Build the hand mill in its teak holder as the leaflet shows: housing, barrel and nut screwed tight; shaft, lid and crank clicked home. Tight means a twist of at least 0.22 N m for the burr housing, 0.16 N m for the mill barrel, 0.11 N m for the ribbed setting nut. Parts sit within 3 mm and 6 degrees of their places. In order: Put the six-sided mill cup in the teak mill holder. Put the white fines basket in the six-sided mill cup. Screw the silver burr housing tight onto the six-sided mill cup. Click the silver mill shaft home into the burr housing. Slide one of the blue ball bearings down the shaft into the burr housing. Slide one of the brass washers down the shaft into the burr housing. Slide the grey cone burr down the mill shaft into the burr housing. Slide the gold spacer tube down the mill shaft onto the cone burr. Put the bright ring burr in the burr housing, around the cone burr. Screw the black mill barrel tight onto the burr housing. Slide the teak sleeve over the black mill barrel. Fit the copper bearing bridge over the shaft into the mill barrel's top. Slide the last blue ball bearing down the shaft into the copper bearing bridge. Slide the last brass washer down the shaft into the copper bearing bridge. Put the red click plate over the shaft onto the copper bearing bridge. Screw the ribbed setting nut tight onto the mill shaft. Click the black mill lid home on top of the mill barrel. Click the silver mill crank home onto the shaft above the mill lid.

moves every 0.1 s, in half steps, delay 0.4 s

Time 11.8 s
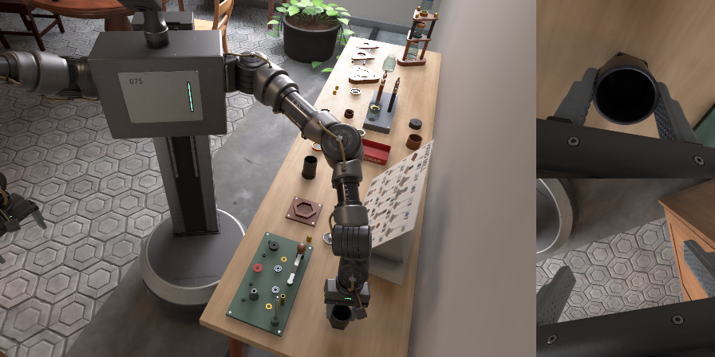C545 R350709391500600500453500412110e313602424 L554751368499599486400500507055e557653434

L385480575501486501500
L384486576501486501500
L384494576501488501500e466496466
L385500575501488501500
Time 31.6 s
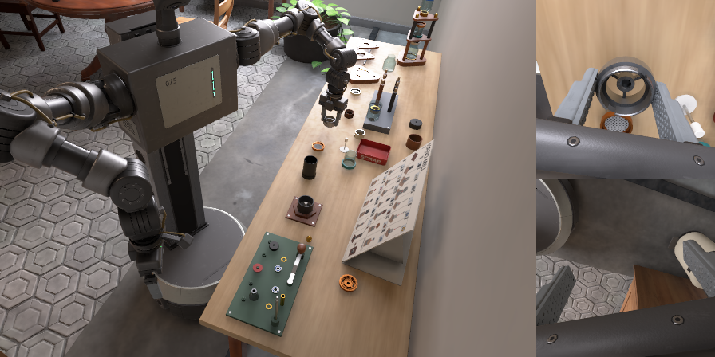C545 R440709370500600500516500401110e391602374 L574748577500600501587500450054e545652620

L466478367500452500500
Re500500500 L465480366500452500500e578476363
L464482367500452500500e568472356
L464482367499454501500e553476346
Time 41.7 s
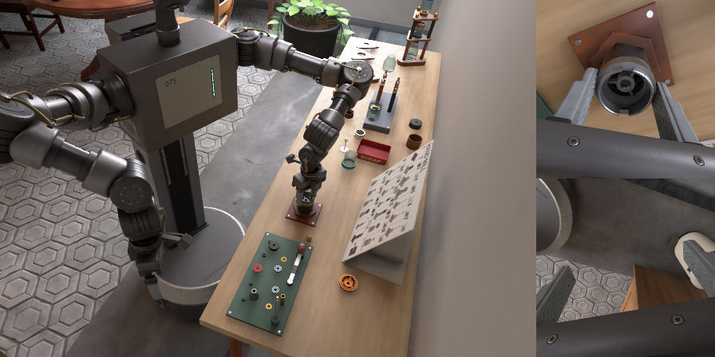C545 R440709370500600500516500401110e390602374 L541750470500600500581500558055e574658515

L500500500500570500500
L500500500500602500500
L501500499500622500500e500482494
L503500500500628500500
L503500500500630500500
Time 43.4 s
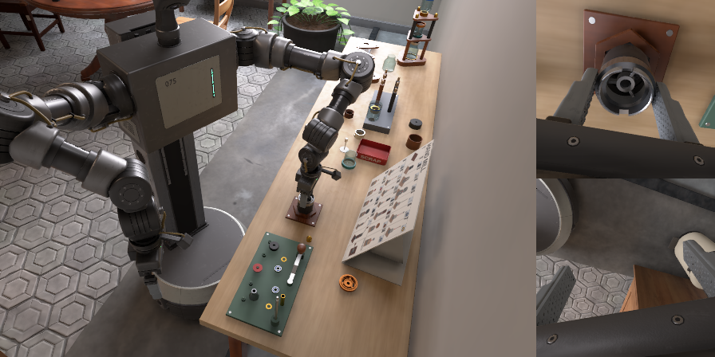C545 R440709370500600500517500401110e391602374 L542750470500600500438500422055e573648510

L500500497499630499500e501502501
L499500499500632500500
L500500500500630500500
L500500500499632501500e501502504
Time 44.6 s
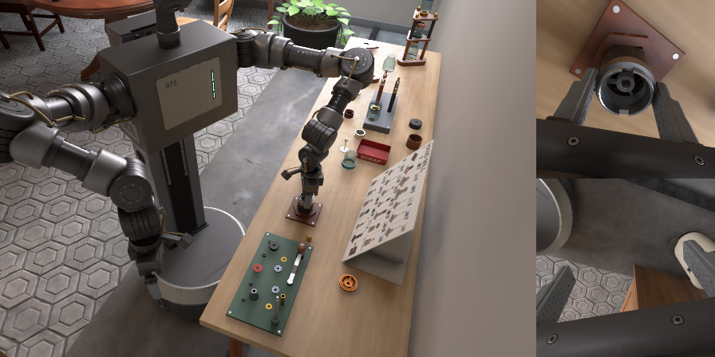C545 R440709370500600500516500401110e390602374 L541751470500600500517500599055e572644507

hold
hold
hold
hold
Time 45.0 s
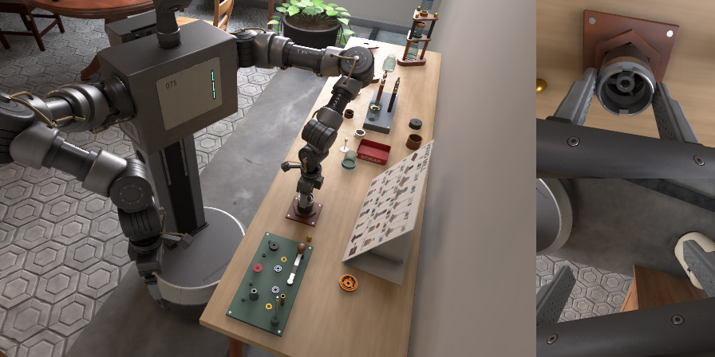C545 R440709370500600500516500401110e390602374 L541751470500600500543500590055e571643507

L500496500
hold
hold
hold
L499498501500500500511
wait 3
L500500500500488500500
L500500500500468500500
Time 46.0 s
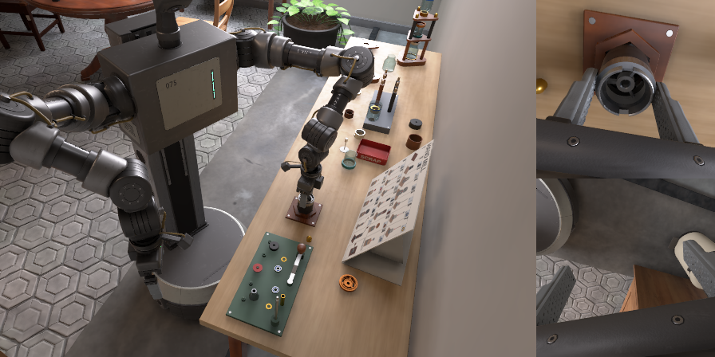C545 R440709370500600500516500401110e390602374 L541750470500600500543500590066e571643507

L500500500500438500500
L500500500500408500500
L500500500500388500500
Re500500500 L500500500500384500500e503512506
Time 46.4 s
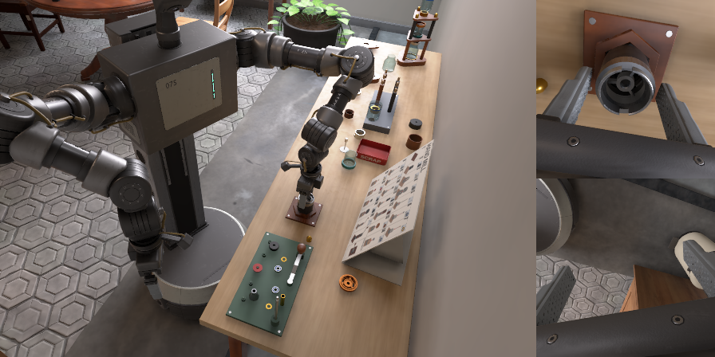C545 R440709370500600500516500401110e390602374 L541750470500600500539500592066e572643507

L500500500501384499500
L501500499500382500500
L501500499500380500500
L501500501500382500500
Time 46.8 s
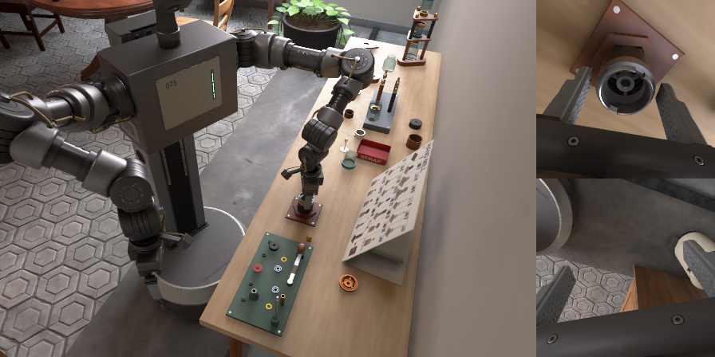C545 R440709370500600500516500401110e390602374 L541750470499600500477500597066e573646509

L501500501501394499500e501508501
L500500500500416500500
L499500499500444500482
L500500500500474500500
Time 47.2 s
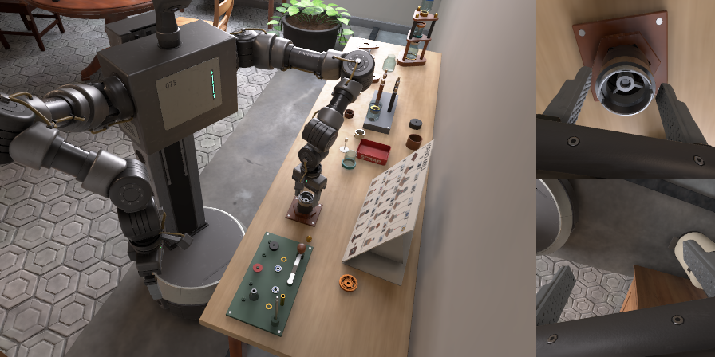C545 R440709370500600500516500401110e390602374 L541750470499600500414499551066e573649511

hold
hold
hold
hold
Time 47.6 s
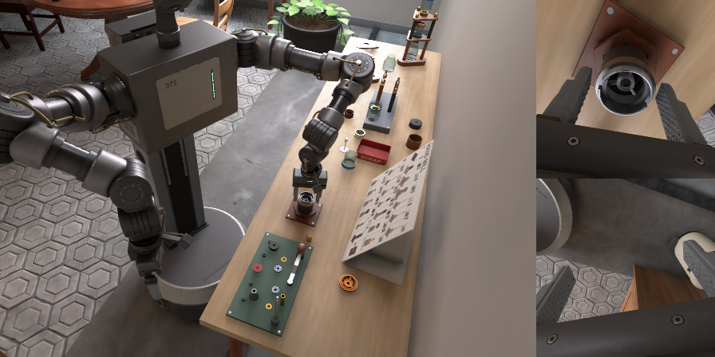C545 R440709370500600500516500401110e390602374 L541750470499600500400499502061e573650511

L500500500500512500490
L500500500500534500500
L500500500500566500500
L500500500500598500500
L500500500500616500500e497482492
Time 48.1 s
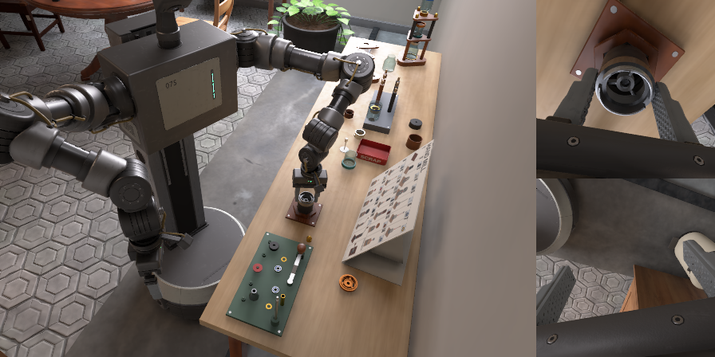C545 R440709370500600500516500401110e390602374 L542750470500600500400499503055e573650511

L500500500500622500500
L500500500500624500500
L500500500500626500500
L500500500499614501500e497482494
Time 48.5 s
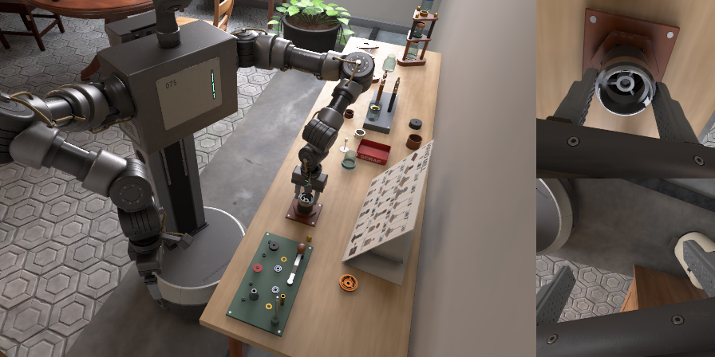C545 R440709370500600500516500401110e390602374 L541750470500600500418499558055e573648510

L500500500499594501500
L500500500500562500500
L499500501500534500500
hold
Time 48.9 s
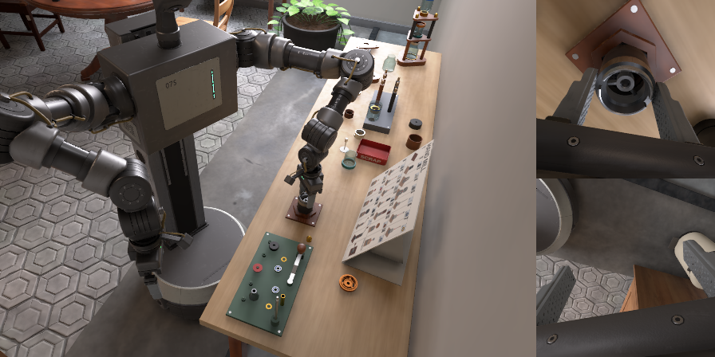C545 R440709370500600500517500401110e390602374 L541750470500600500485500599055e572645508

hold
hold
hold
hold
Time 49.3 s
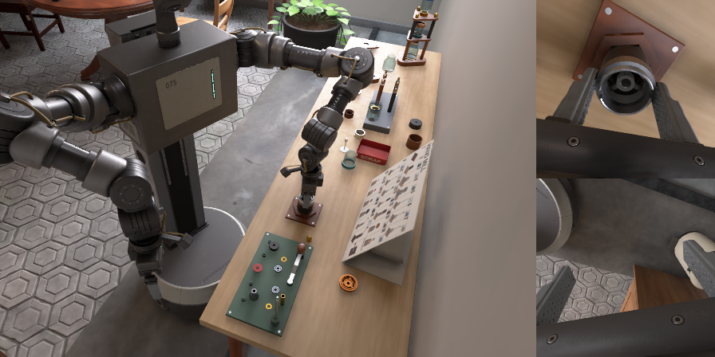C545 R440709370500600500517500401110e390602374 L541750470500600500512500599055e572644508

hold
L499502501
hold
hold
L499502501500502500511
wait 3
L500500500500502500500
hold
L500480500
L500446500
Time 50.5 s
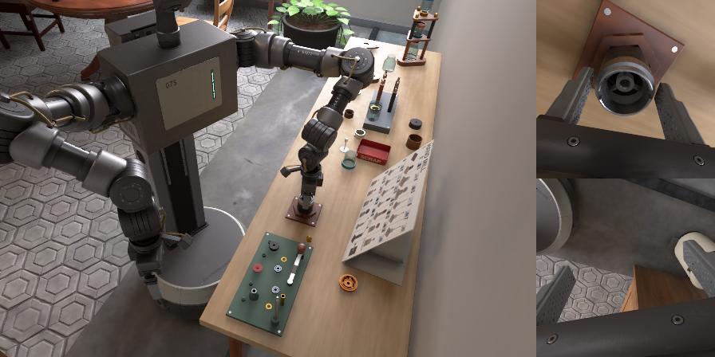C545 R440709370500600500516500401110e390602374 L541751470500600500512500599066e572644508

L514416489500494500500
L538406473500484500500
L564416454500470500500
L585432438500456500500
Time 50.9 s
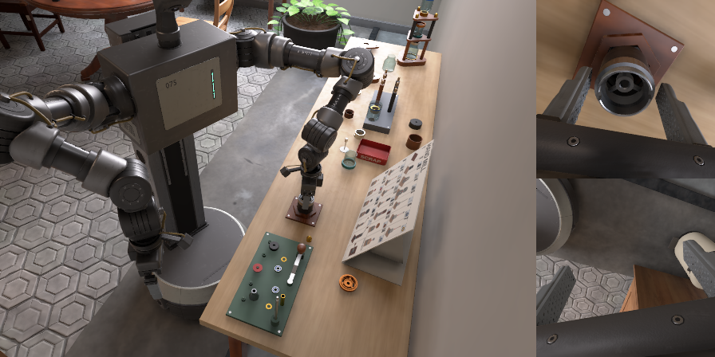C545 R441709370500600500516500401110e390602374 L541749470500600500513500599066e572641509

L596448430500448500500e487470487
L603452425500444500500
L599456427501448499460
L596458430501454499460
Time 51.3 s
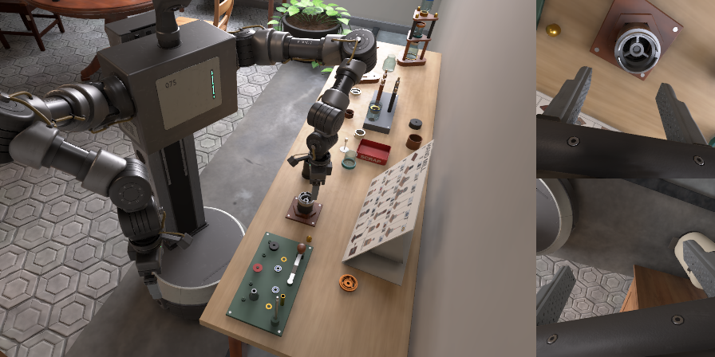C545 R440709370500600500516500401110e390602374 L550732464500600500499500600066e572630512

L585466438499466499460
L569474451499480499471
L547484468
hold
